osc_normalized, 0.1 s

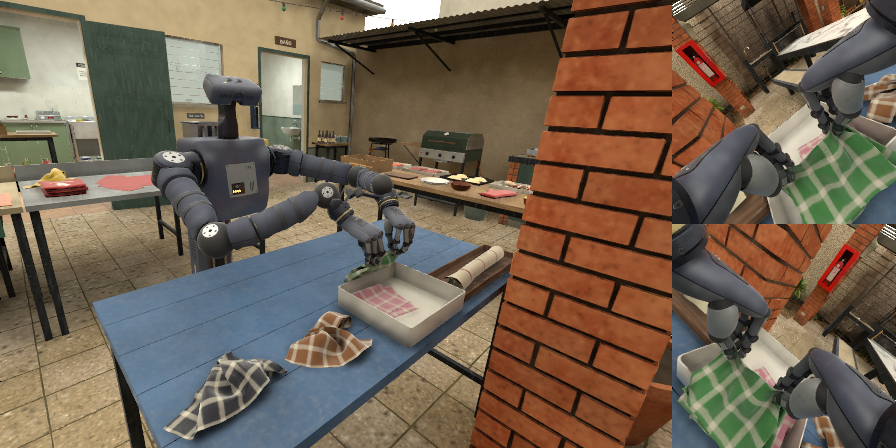R 666 20 134, 17 14 -98, 97 13 19, 0, tips 16 39 125, 22 52 126, 4 53 125, -12 43 120, -27 49 109. L 681 117 133, 13 -18 -98, -91 37 -19, 0, tips 15 -37 125, 21 -51 126, 3 -51 123, -13 -47 122, -28 -49 110. Base. Camera 1105 -740 529, -57 75 -32, 79 62 4

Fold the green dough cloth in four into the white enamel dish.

[0.052, -0.009, -0.030, 0.000, 0.000, 0.000, 1.00, 0.000, 0.000, 0.000, 0.000, 0.000, 0.000, 0.000, 0.000, 0.000, 0.000, 0.000, 0.000, 0.000, 0.000, 0.000, 0.051, -0.007, -0.027, 0.000, 0.000, 0.000, 1.00, 0.000, 0.000, 0.000, 0.000, 0.000, 0.000, 0.000, 0.000, 0.000, 0.000, 0.000, 0.000, 0.000, 0.000, 0.000, 0.000, 0.000, 0.000]
